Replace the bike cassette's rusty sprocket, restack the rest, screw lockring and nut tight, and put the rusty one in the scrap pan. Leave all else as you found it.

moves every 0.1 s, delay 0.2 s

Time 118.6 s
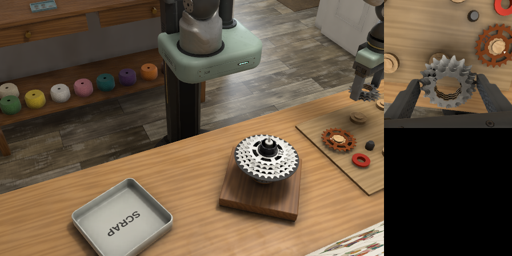C541 R610649453500600500420500440077e546554505

R459491468
R459492468500501500500
R460492468500502500500
R459492468
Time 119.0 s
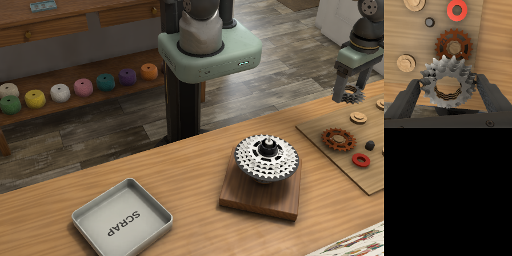C541 R593643440500600500418500443077e537552503

R459492468500502501500
R459492468
R459492468500501500500
R459492468500502500500
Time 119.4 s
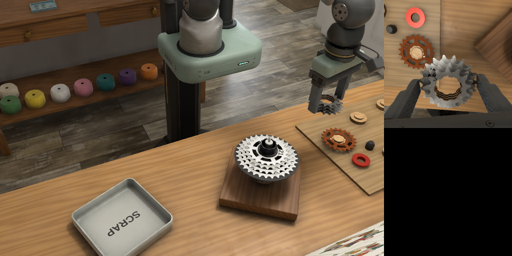C541 R575639425500600500417500445077e531552499

R460492468
R460493468499502500500
R461495470
R466498473500502500500
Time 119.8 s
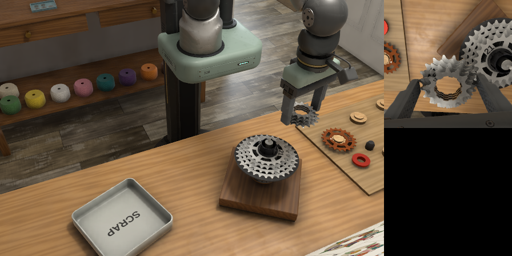C541 R557636411500600500416500446077e525555493

R476504481
R487509490500502500500
R495507496
hold
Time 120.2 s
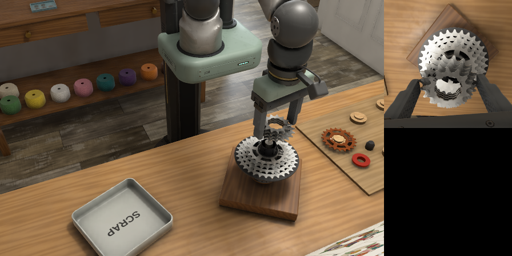C541 R543635400500600500414500449077e520560486

hold
hold
hold
hold
hold
